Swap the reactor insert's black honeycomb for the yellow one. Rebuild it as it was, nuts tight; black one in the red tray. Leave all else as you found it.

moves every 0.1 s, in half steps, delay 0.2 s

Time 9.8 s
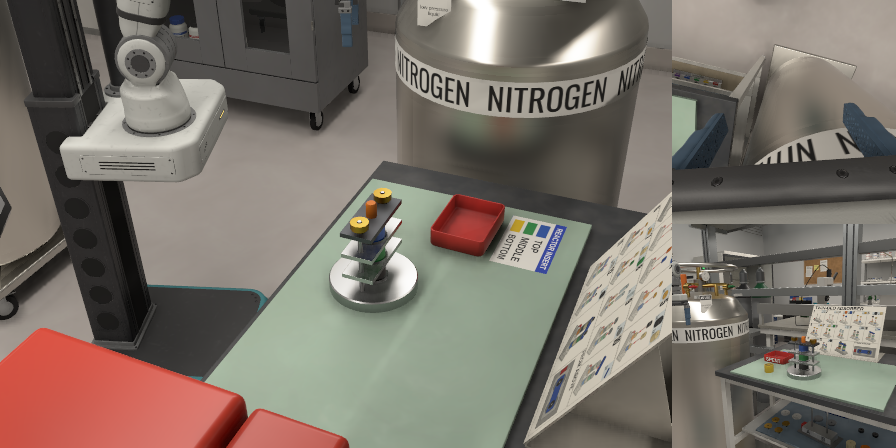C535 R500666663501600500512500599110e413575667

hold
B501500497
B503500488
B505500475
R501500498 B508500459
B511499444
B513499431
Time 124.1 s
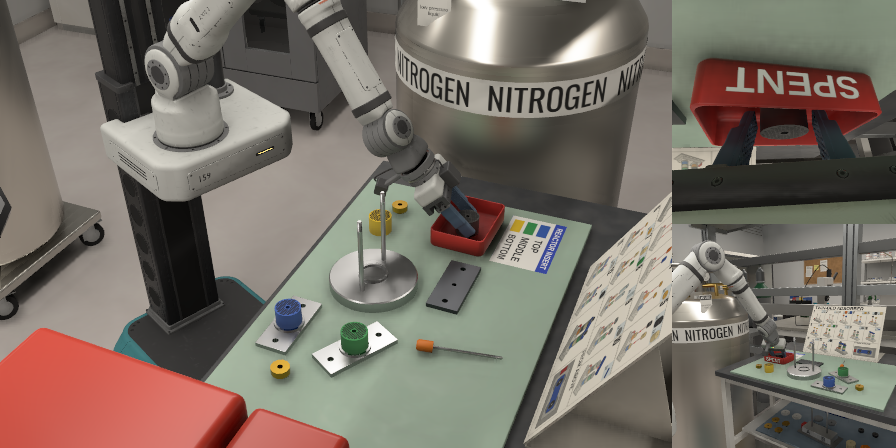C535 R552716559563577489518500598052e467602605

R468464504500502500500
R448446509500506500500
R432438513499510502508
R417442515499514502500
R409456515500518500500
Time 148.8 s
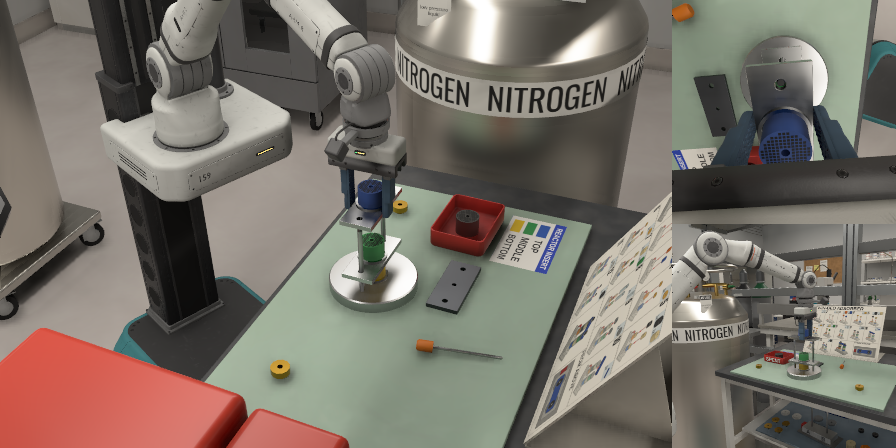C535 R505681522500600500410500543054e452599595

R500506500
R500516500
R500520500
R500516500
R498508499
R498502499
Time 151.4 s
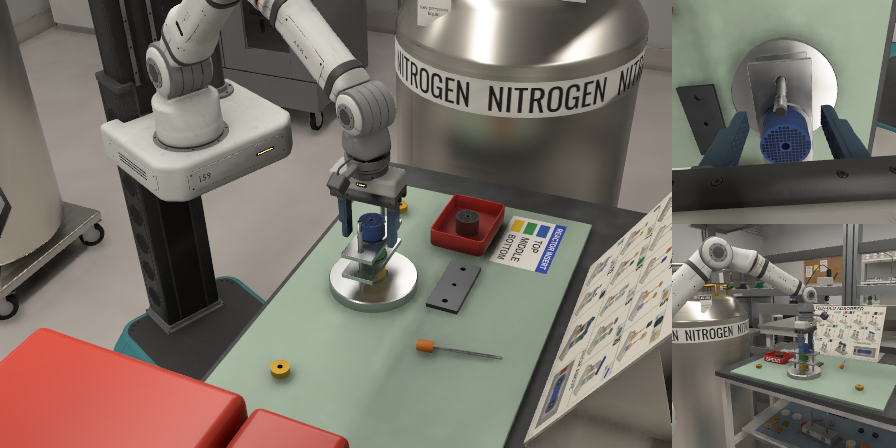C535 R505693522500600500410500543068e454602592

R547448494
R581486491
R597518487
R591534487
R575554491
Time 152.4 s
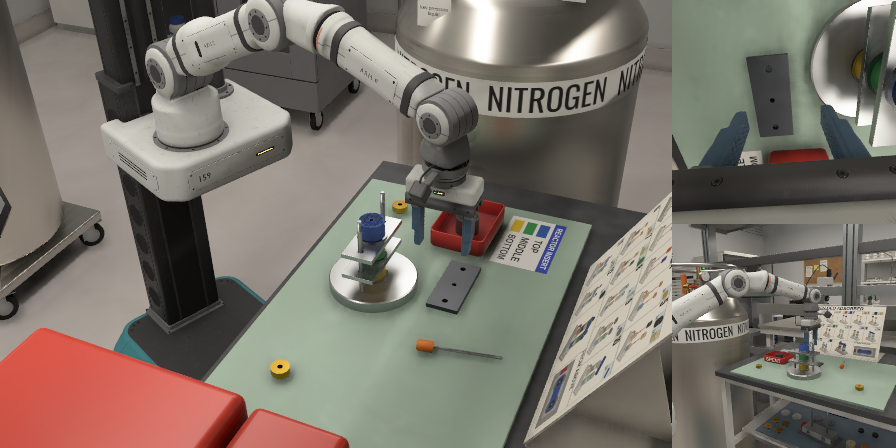C535 R535700518500600500410500543068e472625585

R511520499
hold
hold
hold
R498516499
R496532499500502500500
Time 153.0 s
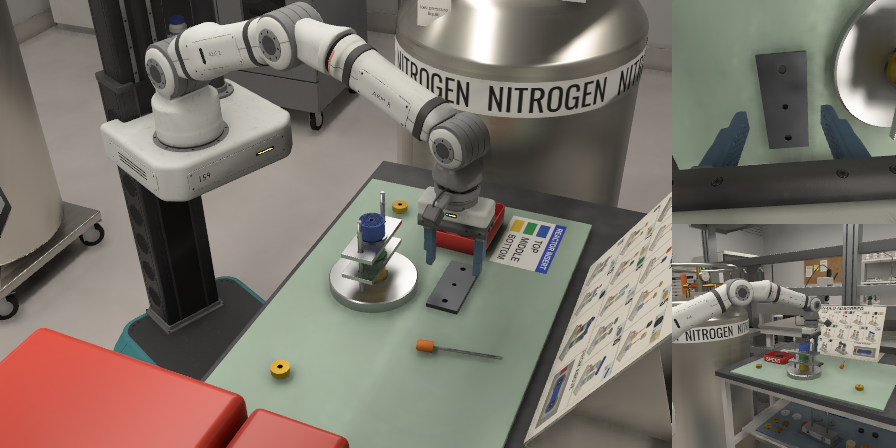C535 R539708517500600500410500543068e475633583

R496544499
R498548499
R499540502
R500526500
R500512500
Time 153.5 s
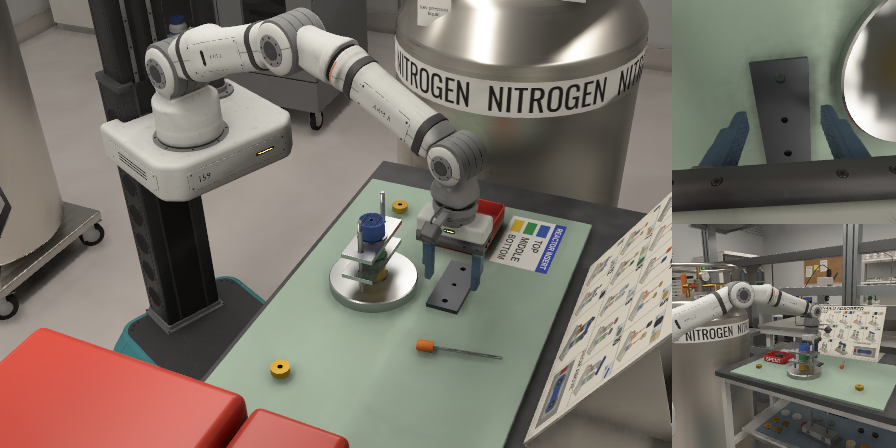C535 R538718517500600500410500544068e476637582

R500506500
hold
hold
R500498500500500500472
hold
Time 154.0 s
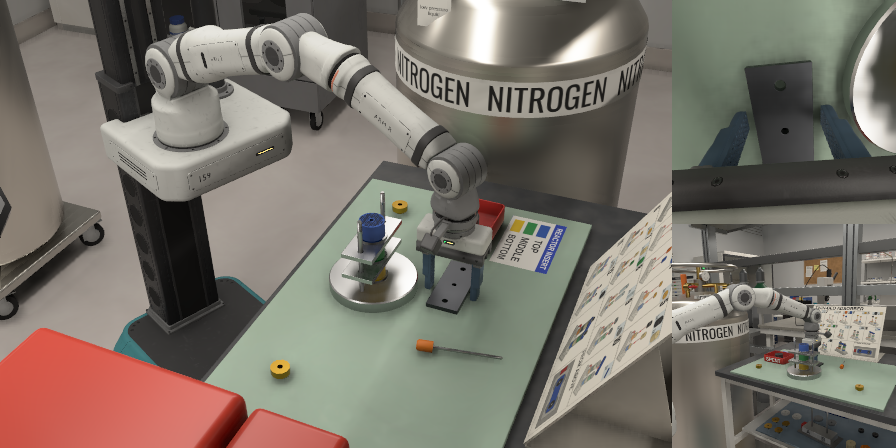C535 R538720517500600500410500544068e477638582

hold
hold
hold
hold
hold
hold
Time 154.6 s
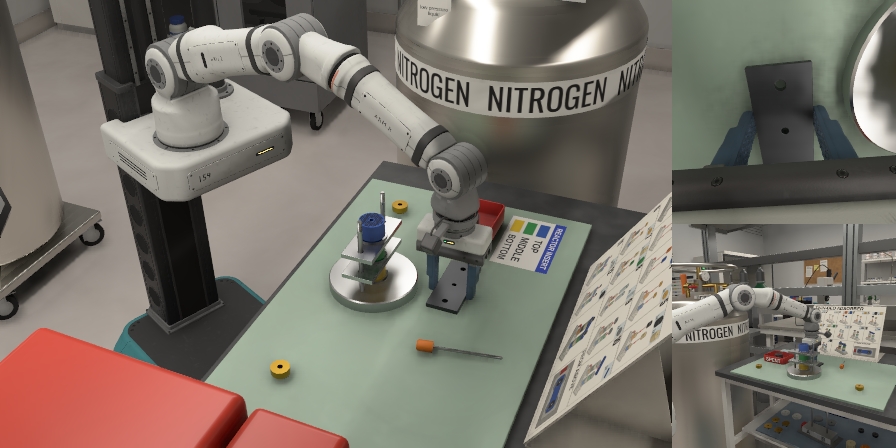C535 R538720517500600500410500544054e477638582

R498478501
R496454501
R485426502
R474410503
R467402506
R465402507
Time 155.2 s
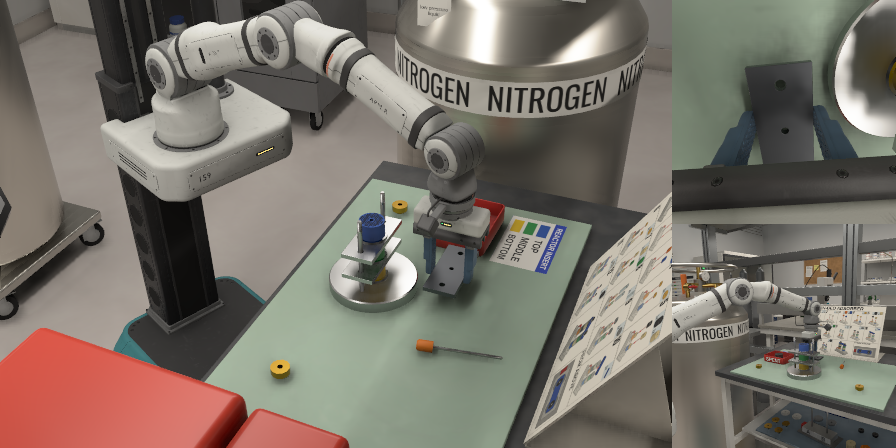C535 R535707517500600500410500544054e473629584

R459406505
R450412507
R435424509
R424436512
R418448513
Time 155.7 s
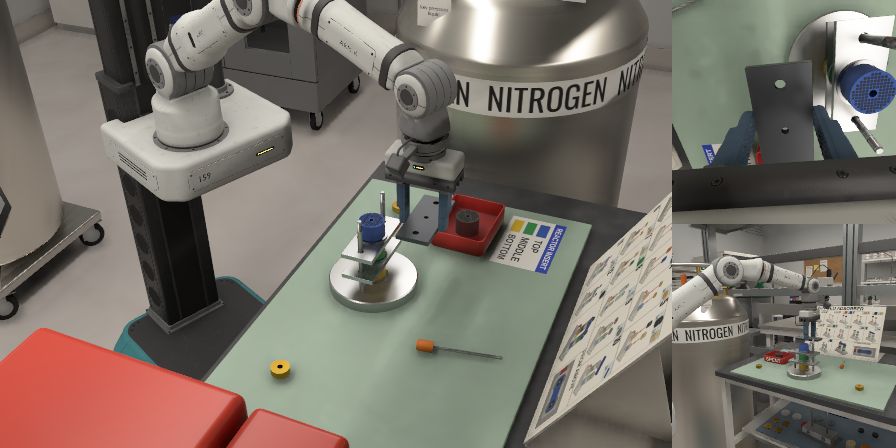C535 R522683519500600500410500544054e463611590

R420462511
R442488509
R467510506
R487512503
R496504501
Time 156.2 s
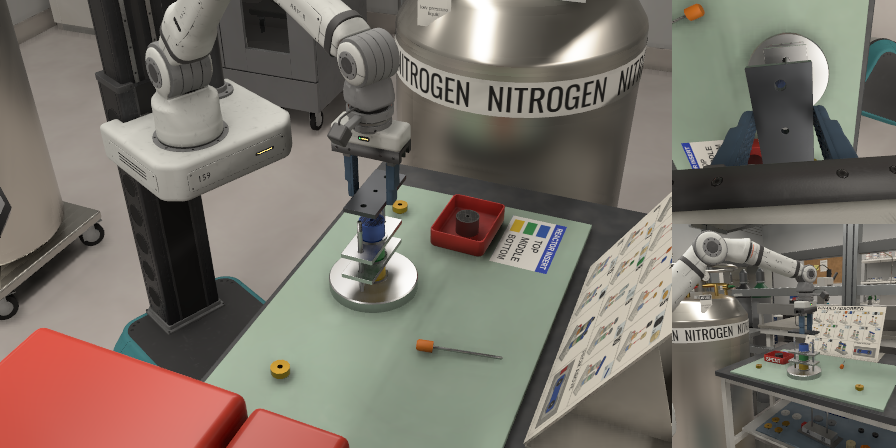C535 R505677522500600500410500544054e452599595

hold
hold
hold
hold
R500506500
R498514499
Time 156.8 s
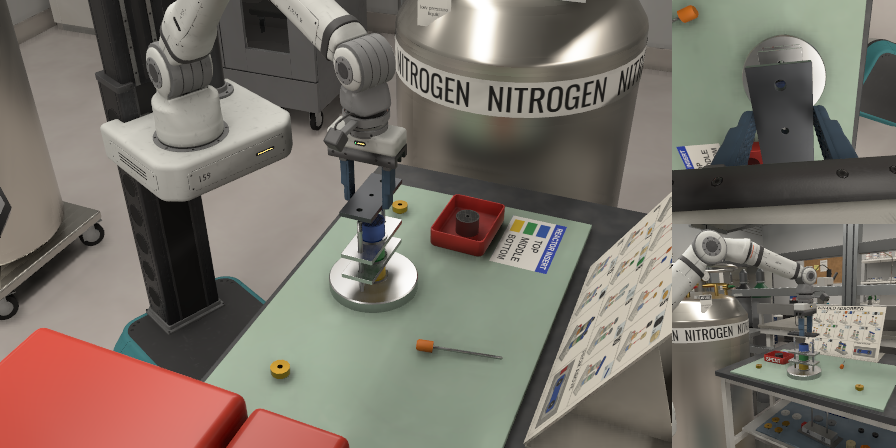C535 R505678522500600500410500544054e452599595

R498516499
R498514499
hold
R500500500
hold
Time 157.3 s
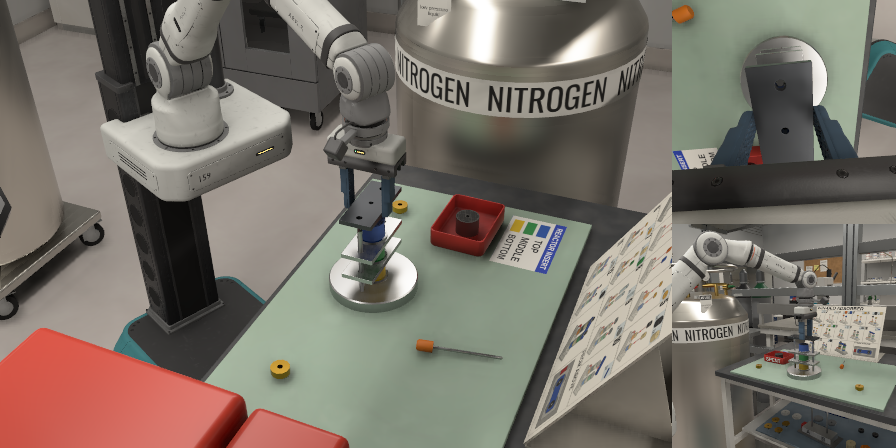C535 R505682522500600500410500544054e452599595

hold
R500506500
R500516500
R500520500
R499518502
hold
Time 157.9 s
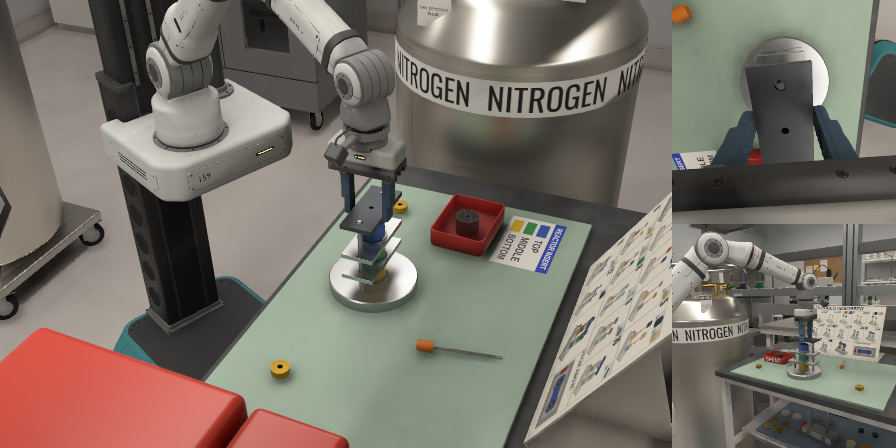C535 R505684522500600500410500544054e452600594

hold
R498498499
hold
R500498500
hold
hold
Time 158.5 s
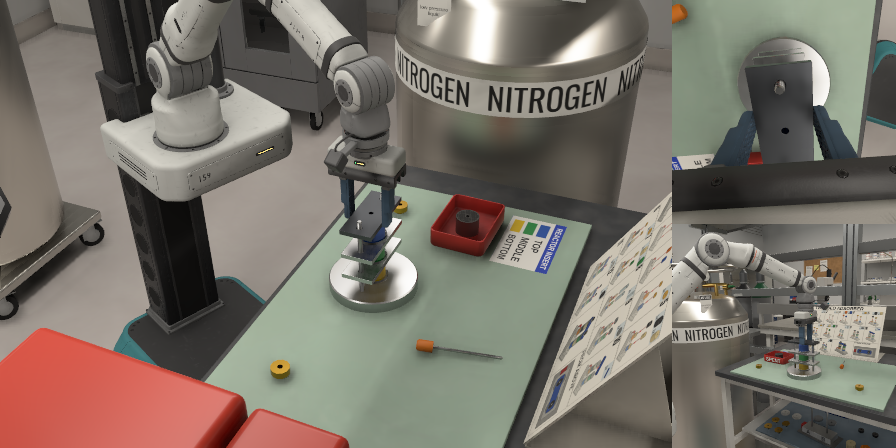C535 R505686522500600500410500544054e452600594

hold
hold
R500502500
R500506500
R499506502
R499504502500500500514
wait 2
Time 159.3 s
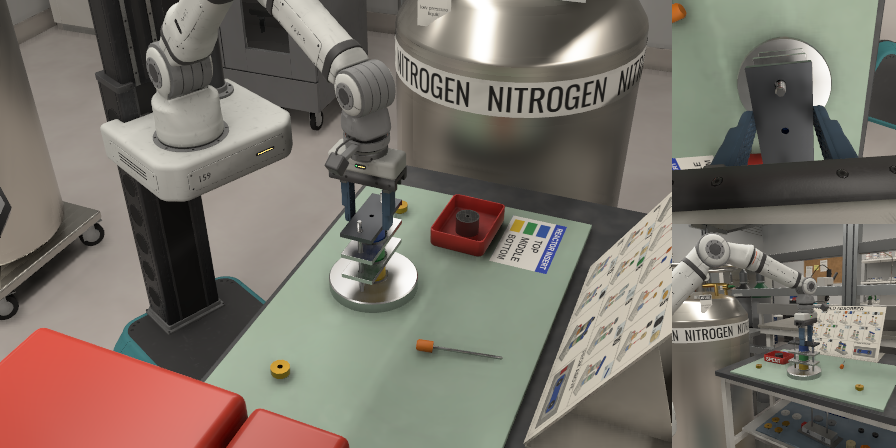C535 R505687522500600500410500544054e453601593

hold
R500496500
R500476500
R500454500500502500466
R502444494500512494500
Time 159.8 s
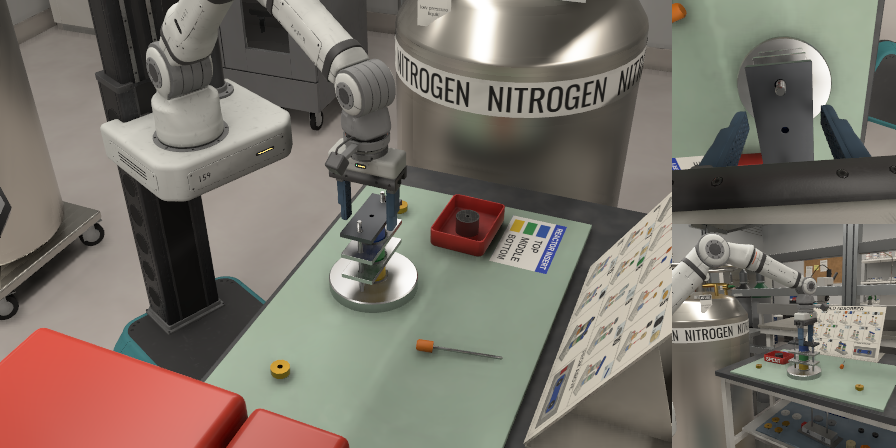C535 R505685522500600500410500544068e453600594

R507448483499522489500
R512474464500530485500
R516502448500534484500
R516516440500534484500
R516516440500532484500
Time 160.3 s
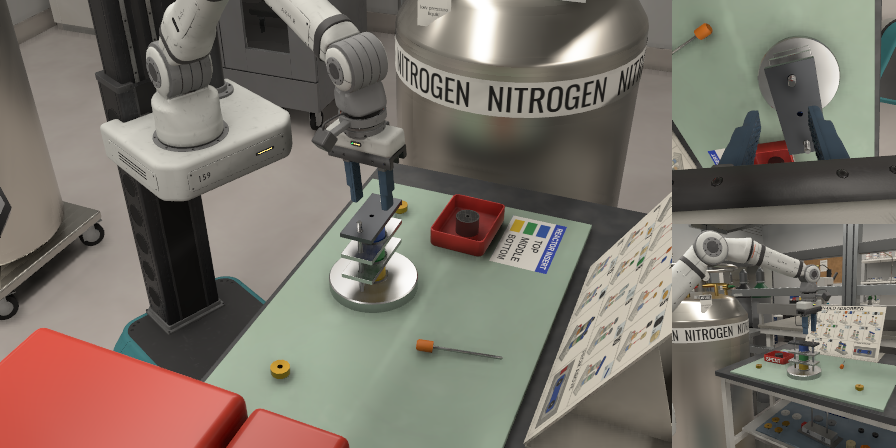C535 R507676517508600499420507559040e451599593

R516514442500532484500
R516514442503534482500
R518514443505534483500
R515516444505532483500
R516522450505532481500
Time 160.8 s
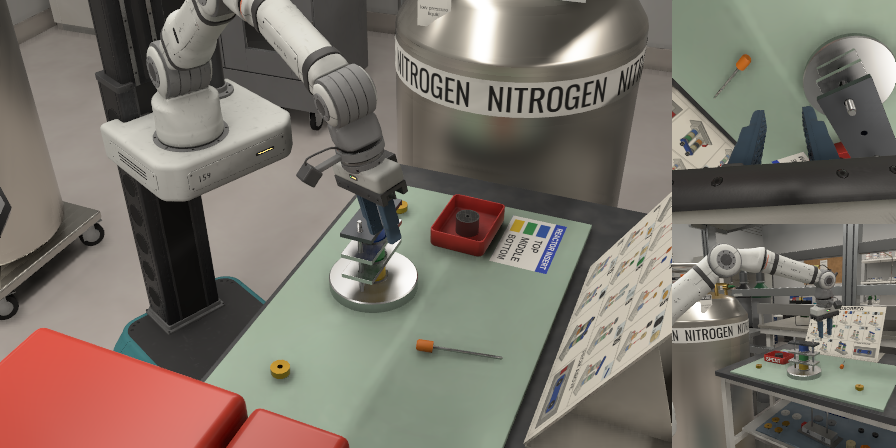C535 R511680499525597495447517583034e451611581

R512526456507532481500
R512530462509532482500
R511534466509530482500
R509538474509530482500
R508542479511530482500
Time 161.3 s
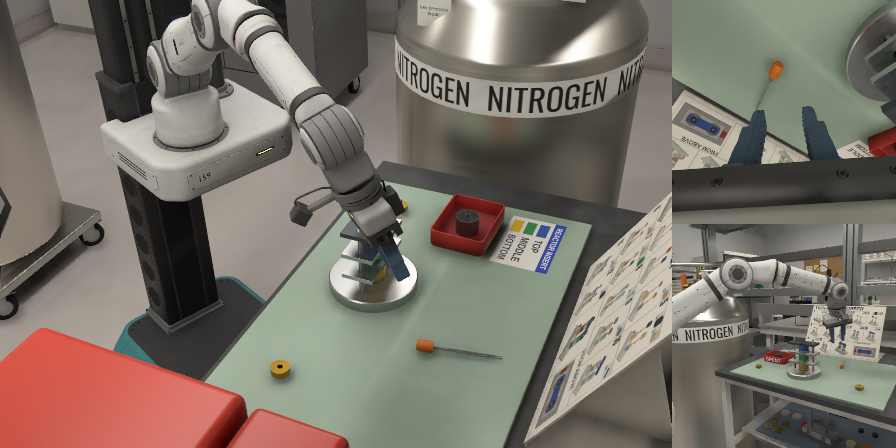C535 R515687488538592493474517595034e451619574

R506546485512530480500
R505550489512530480500
R504552495514528481500
R502550499513526483500
R502542501512520487500
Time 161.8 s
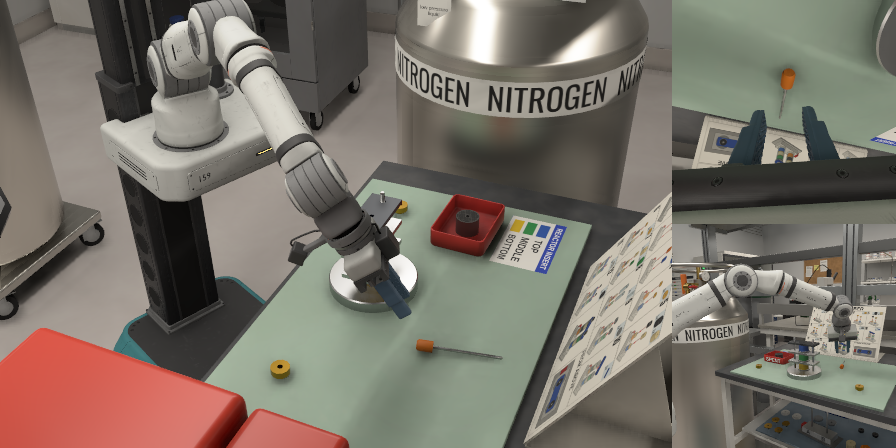C535 R517701483553584490507507599034e449625570

R500530500509514490500
R500516500504508495500
hold
hold
hold
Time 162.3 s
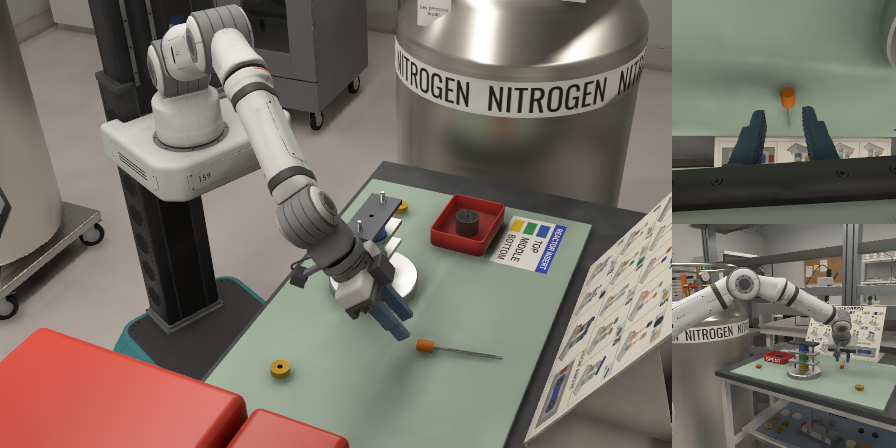C535 R517708483558581489519500598034e448627568

R512512503500502500500
R522526504500506500500
R531538502
R531540500500502500500
R523534498500502500500
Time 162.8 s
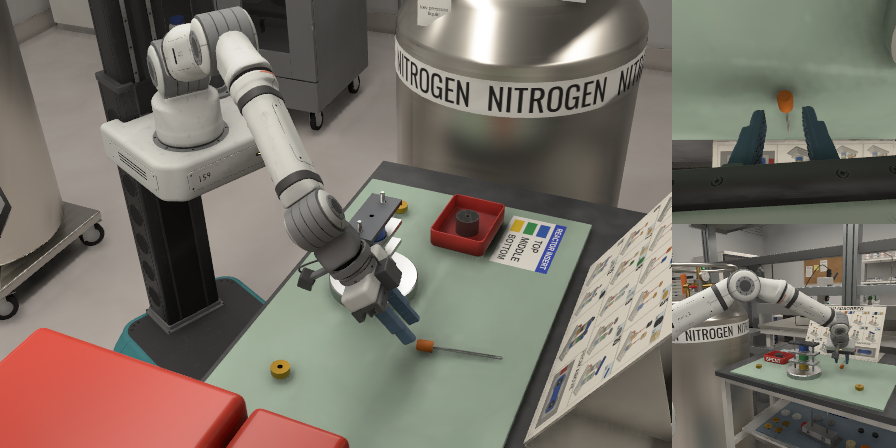C535 R520712483558581487521500598034e450628568

R515522498
R509510498
hold
hold
R500498500500500500475
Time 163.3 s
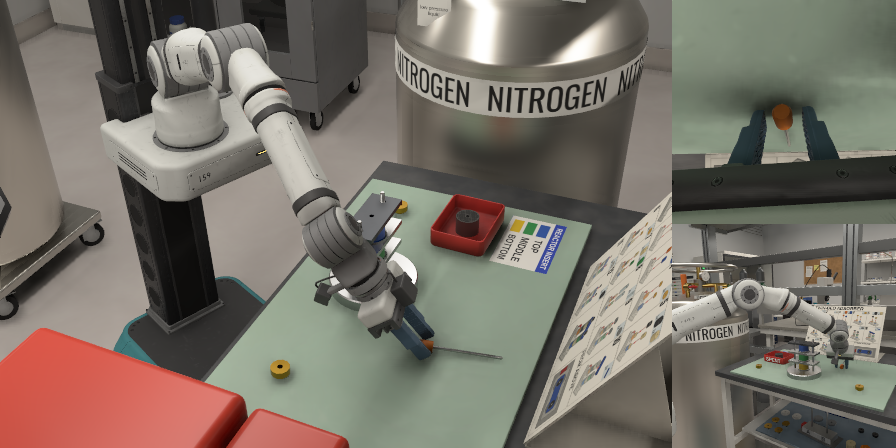C535 R525719483558581487522500597034e453635567

hold
hold
hold
hold
hold
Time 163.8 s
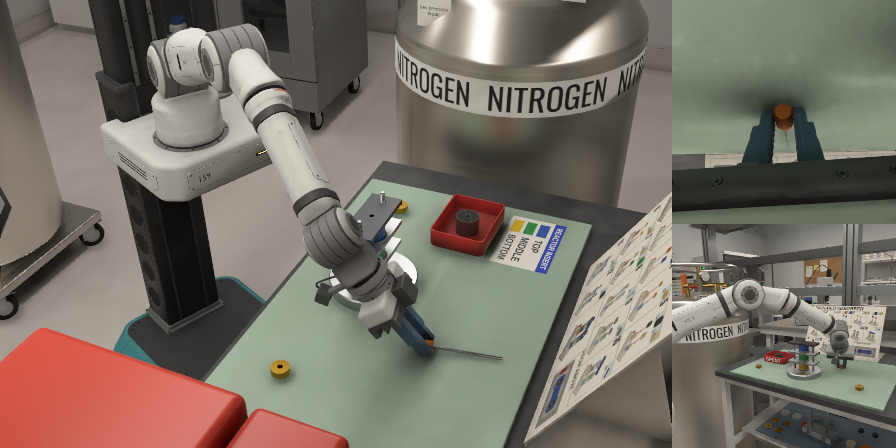C535 R525719483558581487522500597017e453635567

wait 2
R498476499498498501500
R498452499493496502500
R498434499485492508500
R498430499480486513500
R499432498477482516500
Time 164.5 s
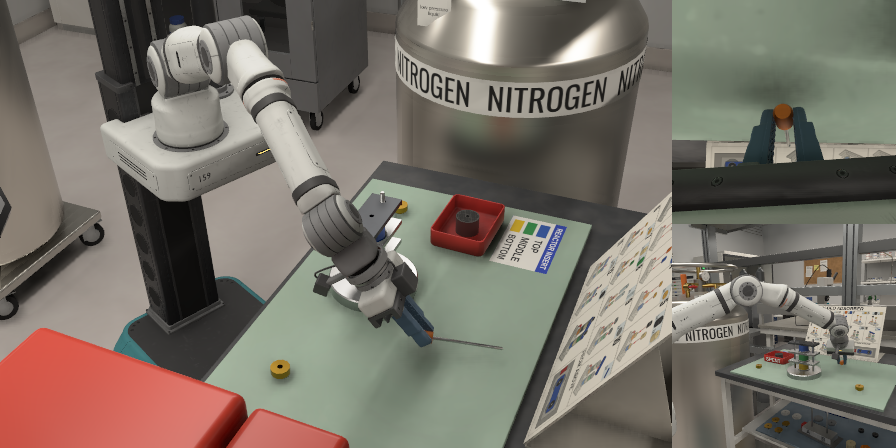C535 R525710483556582484519506598017e453629569

R495436496474482518500
R495438496474482520500
R497436497476480520500
R499436498476480520500
R497438497476482520500
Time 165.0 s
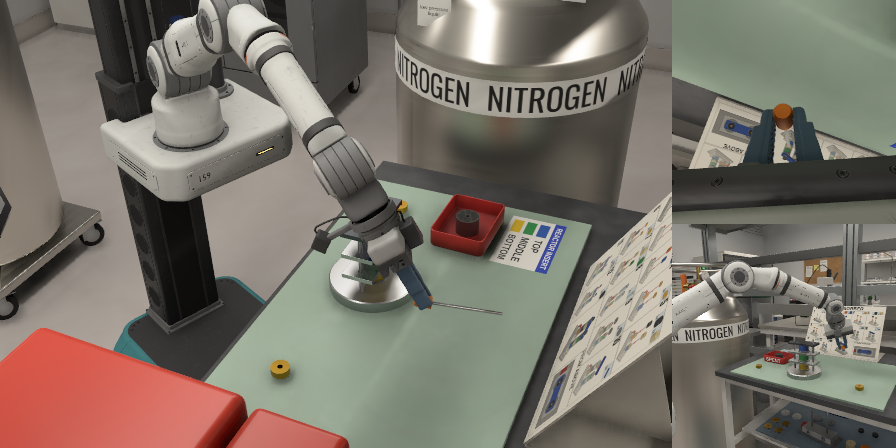C535 R524692482545586474499530595016e454620576

R497436497478482521500
R496438499480482521500
R496440501480480521500
R494442507479480523500
R492446512479482523500
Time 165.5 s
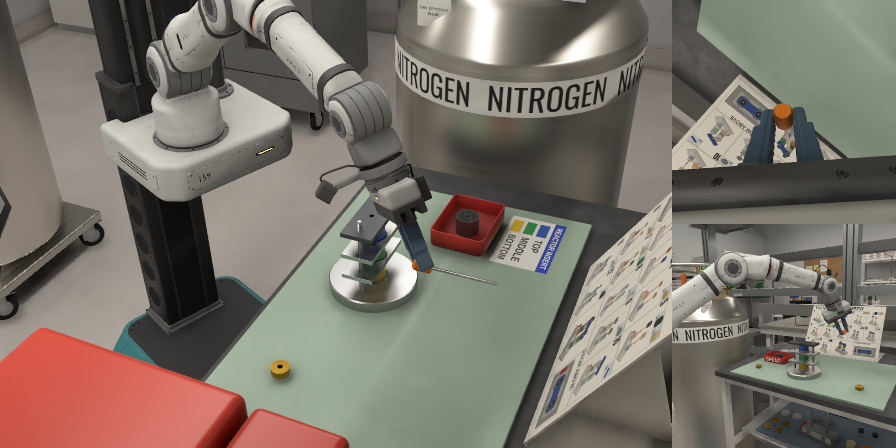C535 R523677481534587464477545587017e455615580

R489452518479482523500
R488454522481480524500
R486458527482480526500
R484464535482482526500
R483466541482482526500
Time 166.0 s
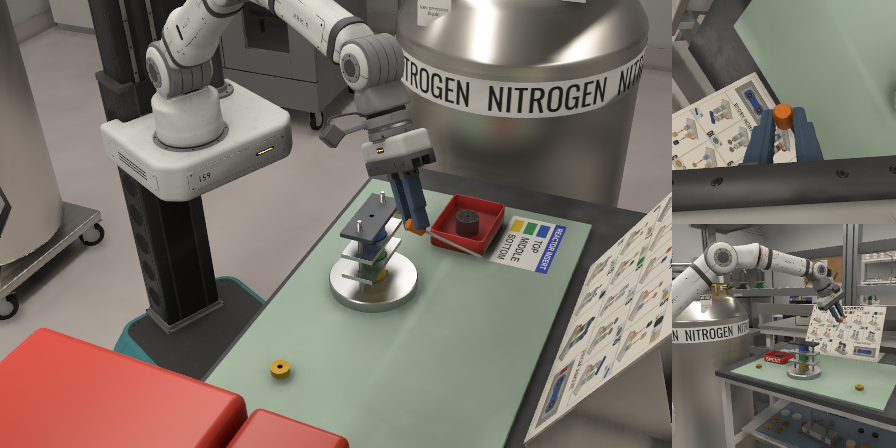C535 R521663486522585453452552571017e455606588

R481470547484482527500
R481474549484482527500
R478476550484482527500
R477476554486484527500
R477476554488484530500
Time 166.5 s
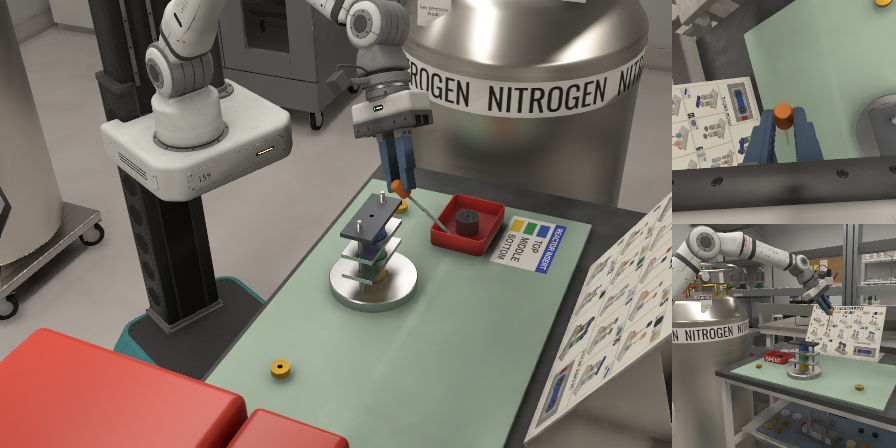C535 R516655498510581442428546552017e452595601

R479476554488484530500
R479476554488484530500
R479476554488484530500
R478480550489484532500
R479486546489486532500
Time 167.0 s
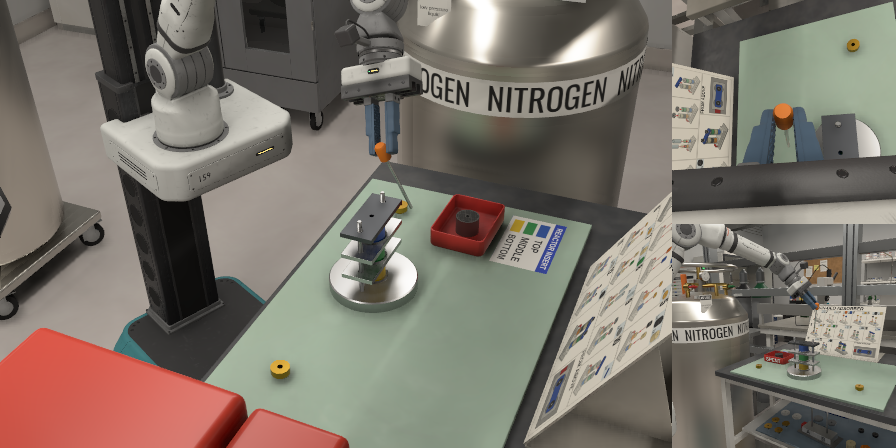C535 R509648514497574432410527533017e446585616

R484502535490486530500
R489516524492486529500
R493526511494490523500
R497524503496494515500
R499514502
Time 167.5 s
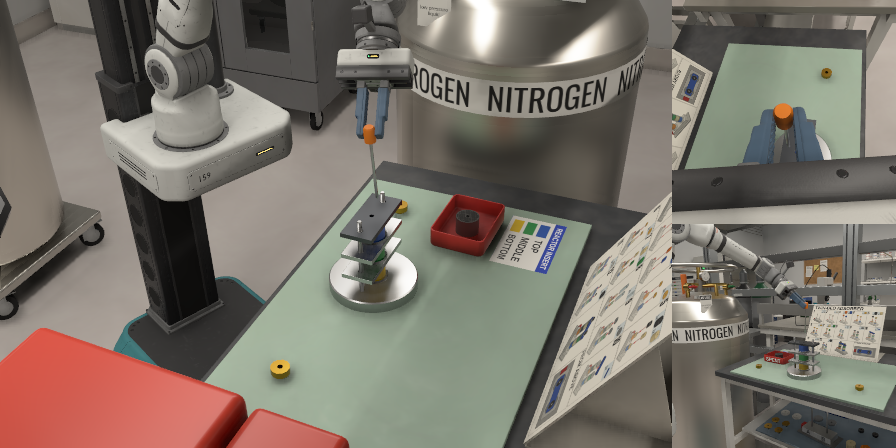C535 R506650522487565425402503520017e446583622

R500504500
R500498500500500500500
hold
R499502502
R500516506
R501528511
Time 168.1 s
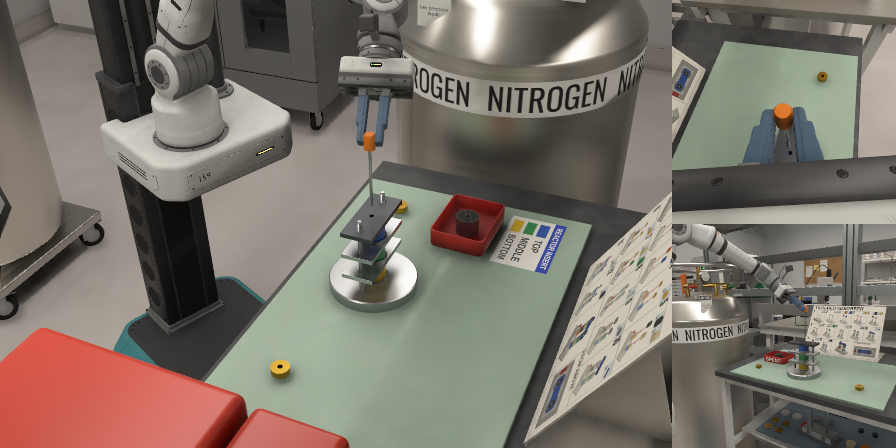C535 R506652522486564425402500519017e447583621

R502528509
R499524504
R498522499
R500520500
R500512500
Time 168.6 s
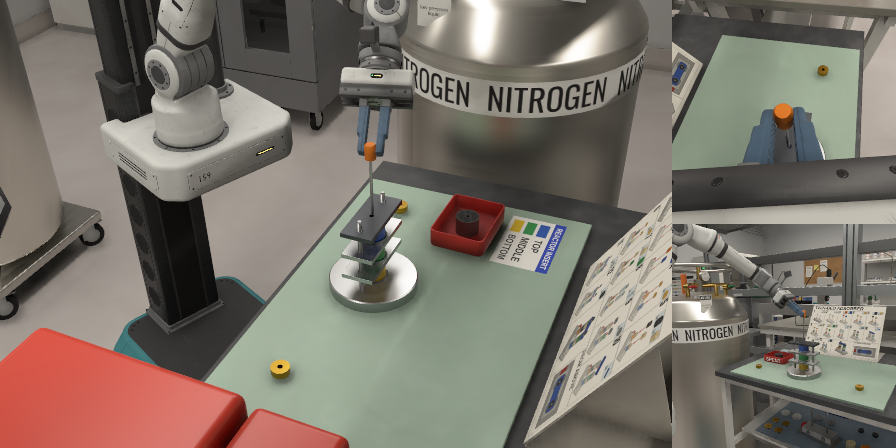C535 R506658524486564425402500519017e448584621

hold
hold
hold
R500514500
R500528500
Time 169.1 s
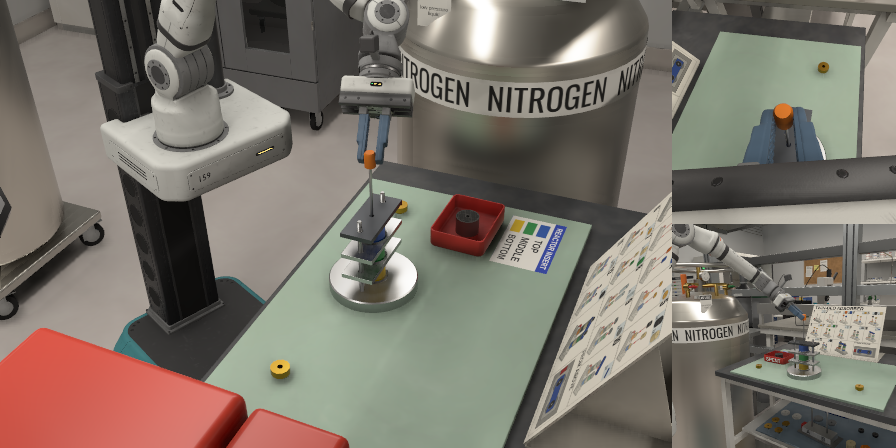C535 R506660524486564425402500519017e449584620

R500536500
R500536500
R499530502
R499520502
R500510500
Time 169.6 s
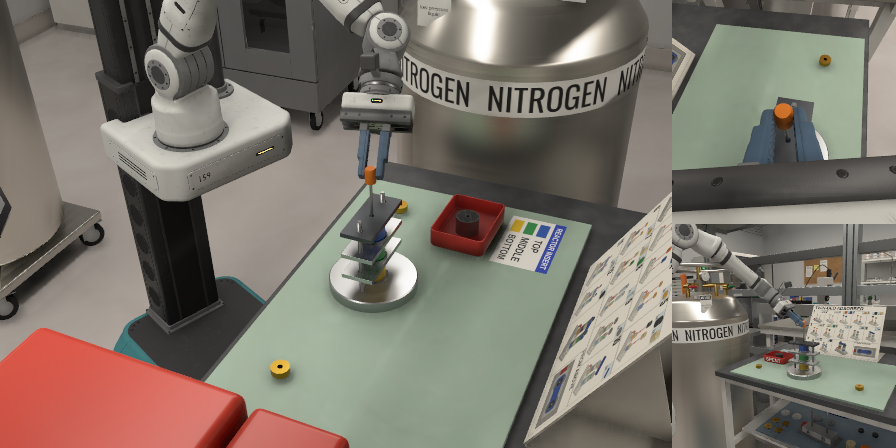C535 R506669524485564425402500519017e451586618

hold
R500500500
hold
R500500500
R500514500
R500528500
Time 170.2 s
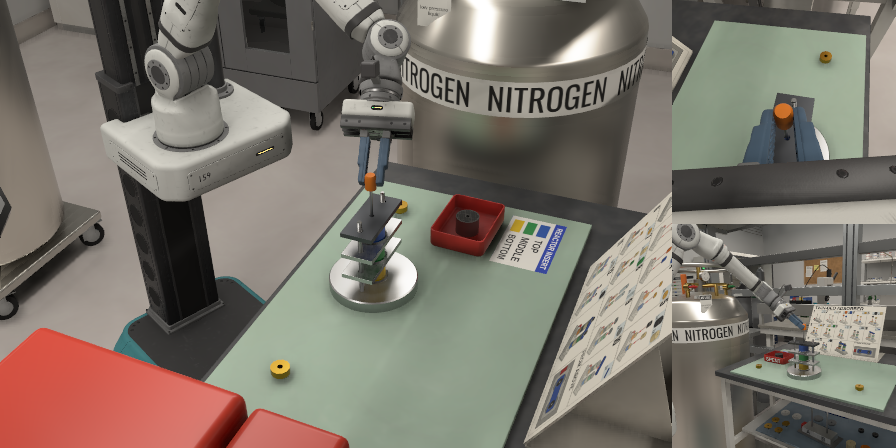C535 R506670524485564425402500519017e452586618

R500536500
R500536500
R500528500
R500520500
R500512500
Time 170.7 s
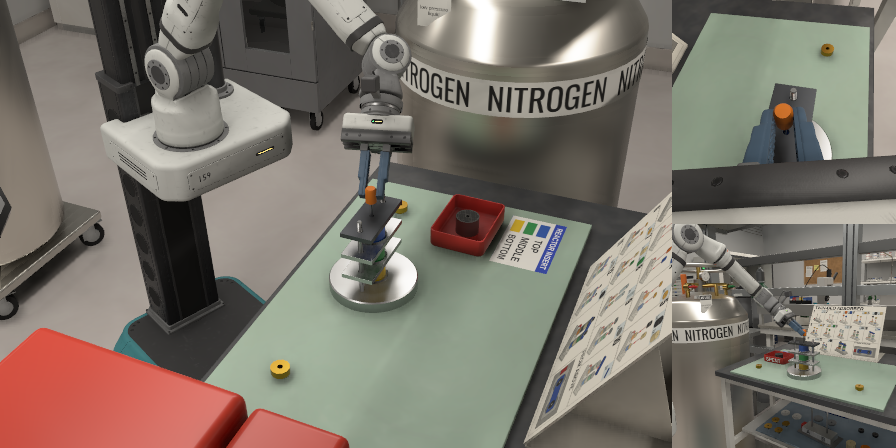C535 R506677524486564425402500519017e454588616

hold
hold
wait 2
R500506500
R500514500
R500516500
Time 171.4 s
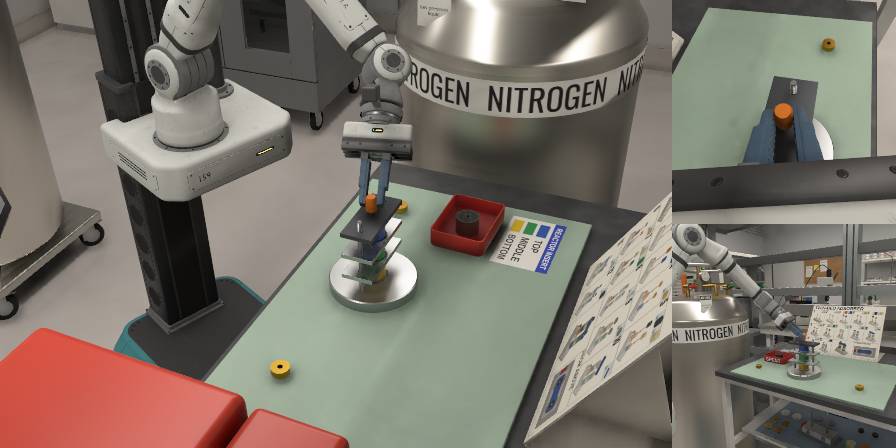C535 R506680524486564425402500519017e455589615

R500512500500500500518
R500508500
hold
hold
hold
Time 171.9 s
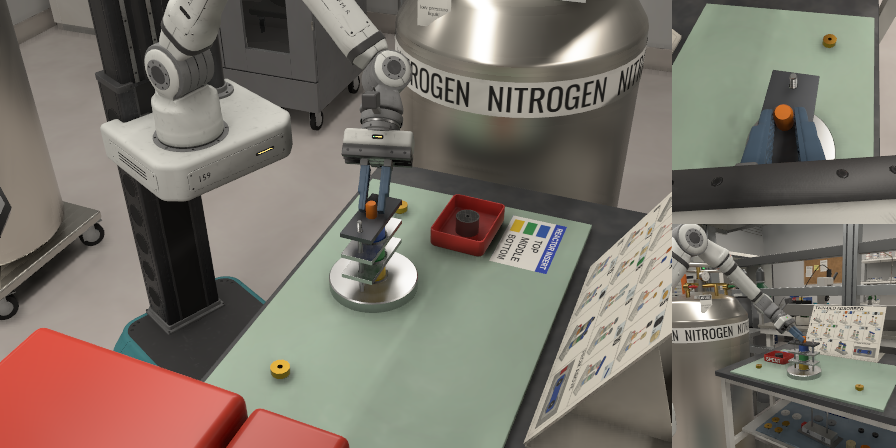C535 R506684524486564425402500519028e457591614

hold
R499496504
R502484517
R506472533501502498506
R506466537506506491500
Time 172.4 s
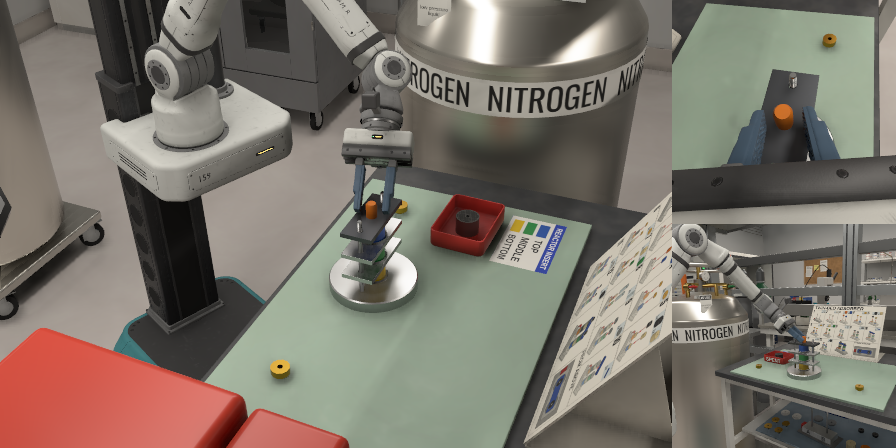C535 R506683525486564425402500519035e456590614

R508472533515512483500
R510496538520516481500
R514522547522518479500
R515532552522520479500
R512532553522522479500
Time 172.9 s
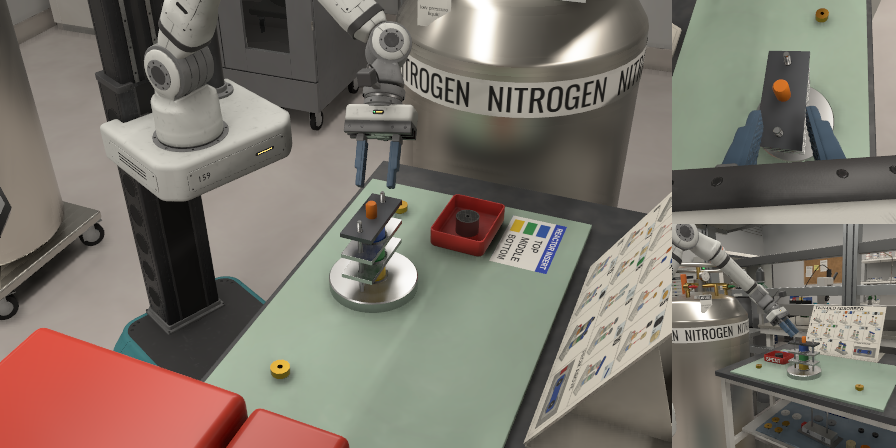C535 R509680536488575436405511530041e453586620

R512534553522522481500
R514534554523522484500
R514534554523522484500
R515532552523524484500
R513534551523524485500
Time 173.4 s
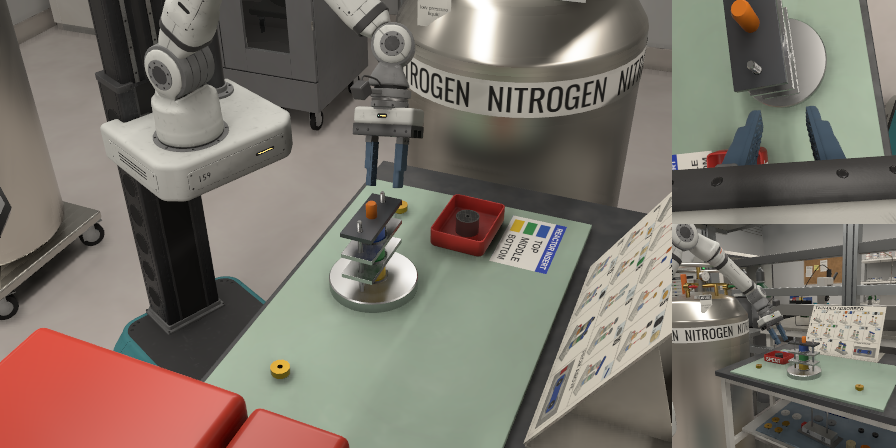C535 R513689551491589455417518552041e454587621

R513534551523524485500
R512534553524524488500
R513534551524524488500
R515534552524526490500
R513534551525526490500
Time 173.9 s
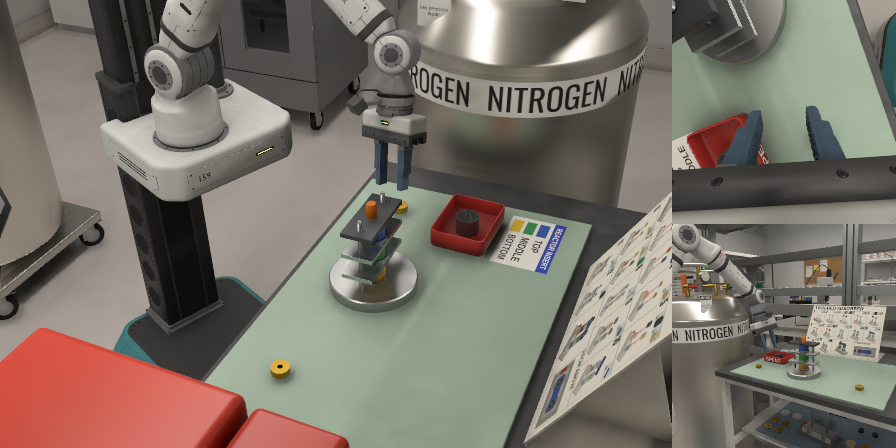C535 R517698565495597476433515573041e457588620

R512534549525524492500
R511532544522522494500
R511524536518518496500
R508516525511512497500
R503508513507506498500
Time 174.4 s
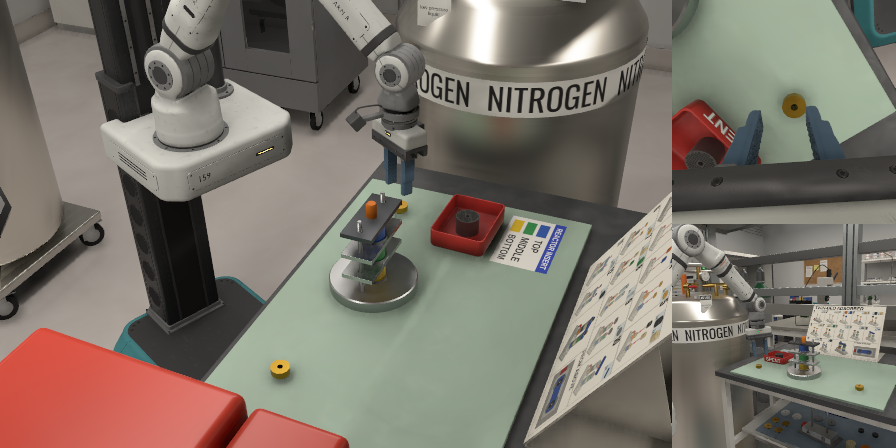C535 R520707577499600497452502588041e460591618

hold
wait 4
R498500499
hold
hold
R500500500
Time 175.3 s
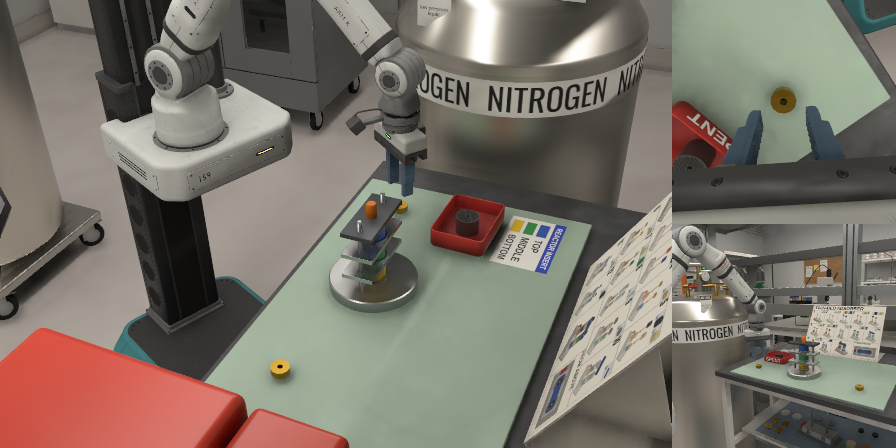C535 R521708579500600500454500589041e460591618

hold
R500502500
R500516500
R498532499
R498544499
R500546500
R500536500
R500526500
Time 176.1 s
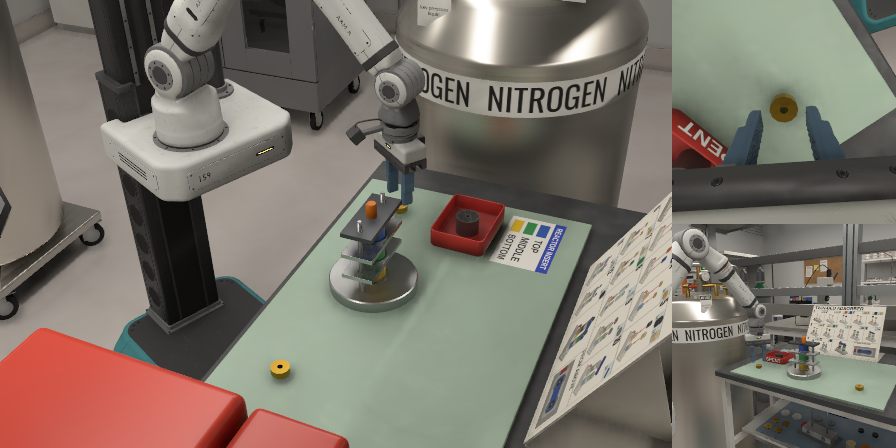C535 R520714578500600500454500589041e463594616

R500512500
hold
hold
R500500500500500500476
hold
hold
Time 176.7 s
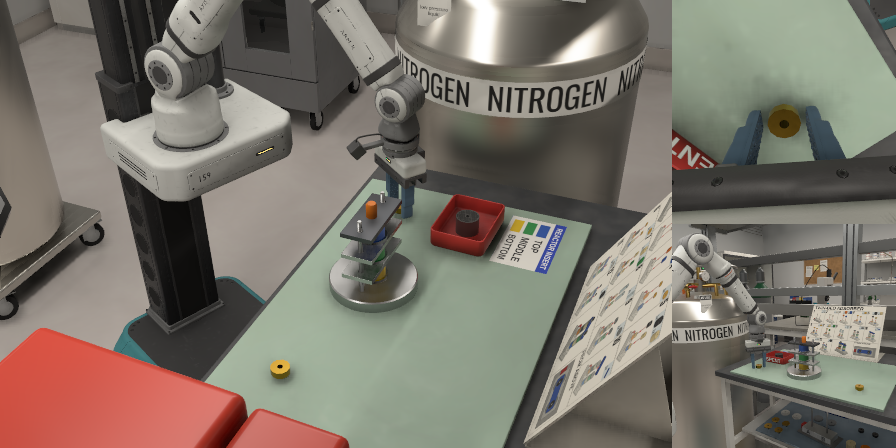C535 R521720578500600500454500589041e466596614

hold
hold
hold
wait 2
R497476495500496500500
R495454486500490500500
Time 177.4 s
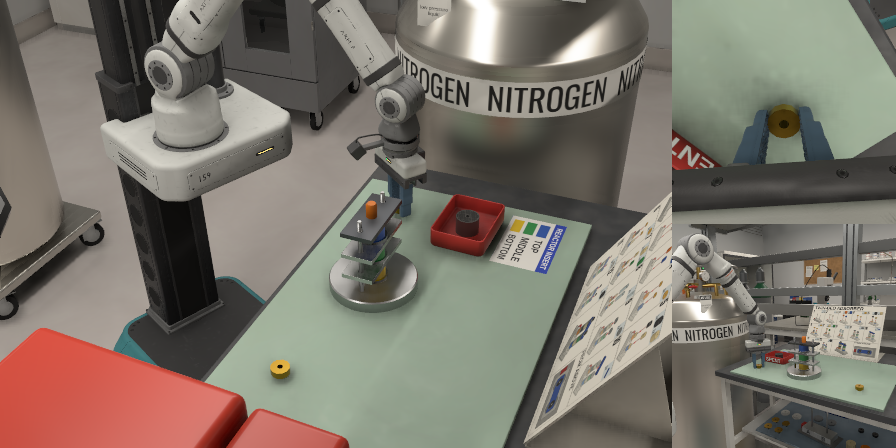C535 R521720578500600500454500589028e466596614

R495448474500480500500
R491454464500470500500
R491458458500464500500
R489456456500462500500
R489458458500462500500
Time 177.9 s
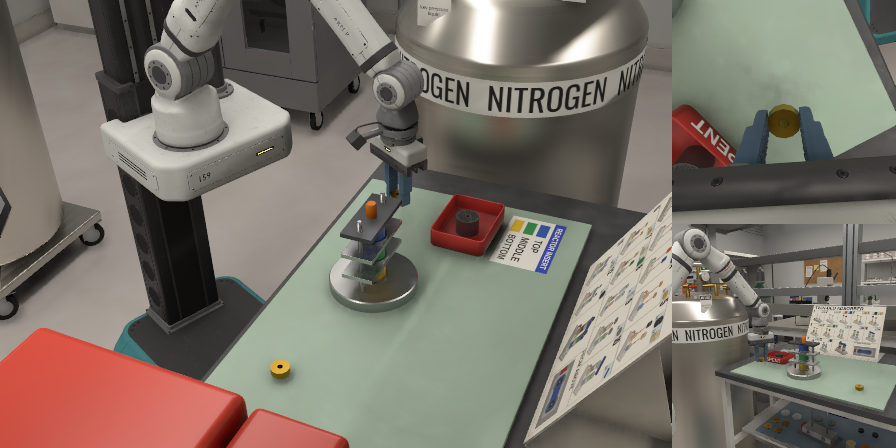C535 R519709572500600500439500579028e460593614

R491460456500462500500
R491460456500462500500
R489460458500464500500
R489460458500464500500
R489458456500462500500
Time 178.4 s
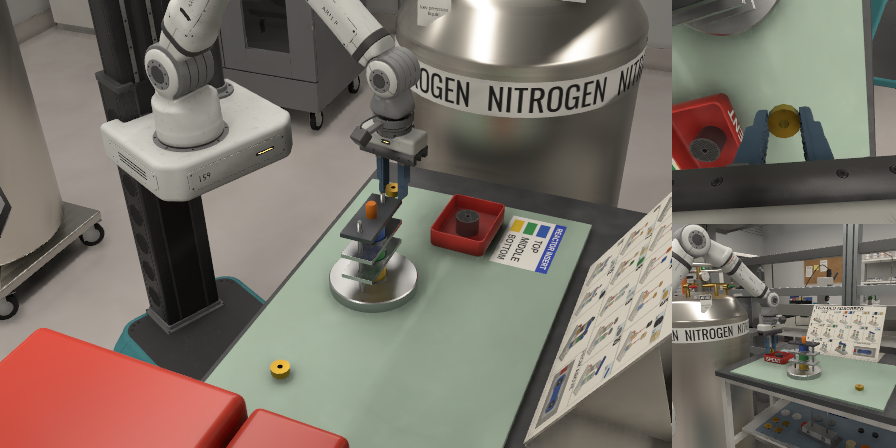C535 R516698560500600500415499552028e456591611

R491460456500462500500
R489460458500464500500
R489460458500464500500
R489460456501462498500
R491460458501464498500
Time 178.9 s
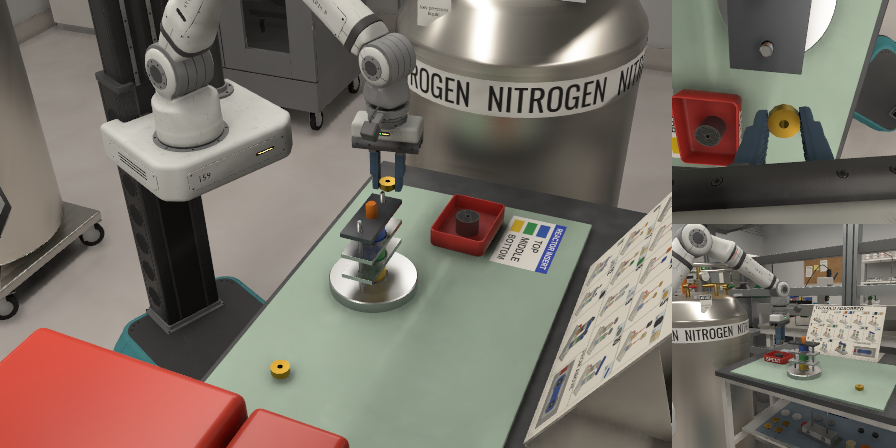C535 R513687548499600500402499520028e453592608

R490464462500466500500
R492470469500474500500
R496480478500482500500
R497490489500490500500
R499496498
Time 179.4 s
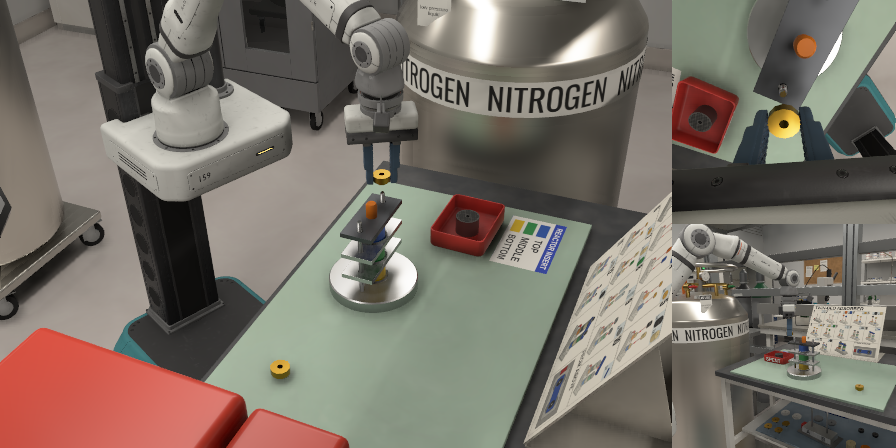C535 R510678538500600501400500491028e452593604

hold
hold
R503502490
R505506481
R502512484
